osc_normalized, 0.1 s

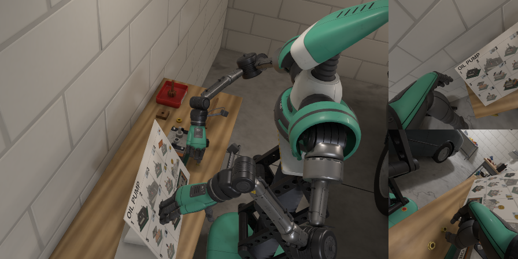R 353 -26 46, 0 0 -100, -10 99 0, 11, tips 15 28 125, 16 66 126, 6 44 74, -10 40 66, -22 39 60. L 373 465 342, 0 0 -100, -100 0 0, 96, tips 15 12 123, 21 -106 124, 4 -106 125, -13 -107 122, -28 -104 102. Base. Camera 390 1023 1132, 0 -74 -67, -99 -9 11

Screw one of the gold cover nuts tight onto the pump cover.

[-0.003, -0.001, -0.010, 0.001, 0.003, 0.013, 0.76, 0.000, 0.000, 0.000, 0.000, 0.000, 0.000, 0.000, 0.000, 0.000, 0.000, 0.000, 0.000, 0.000, 0.000, 0.000, 0.000, 0.000, 0.000, 0.000, 0.000, 0.000, -1.00, 0.000, 0.000, 0.000, 0.000, 0.000, 0.000, 0.000, 0.000, 0.000, 0.000, 0.000, 0.000, 0.000, 0.000, 0.000, 0.000, 0.000, 0.000]
